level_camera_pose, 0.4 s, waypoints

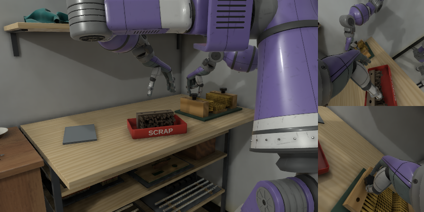R 165 250 1155, 0 100 0, -72 0 69, 17, tips 12 24 124, 16 69 126, 6 44 64, -10 41 57. L 9 185 919, 0 100 0, -79 0 -61, 96, tips 15 9 124, 21 -103 125, 4 -103 125, -12 -103 121. Base. Camera 1158, 0 26 97, 100 1 0
R541562539500600500428500569017t500500500i500500500m500500500r500500500 L502546480500600500421500439096t500500500i500500500m500500500r500500500 B500500500

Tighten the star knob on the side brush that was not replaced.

R541562539500600500493500600002t507521494i502480494m500500499r500502499
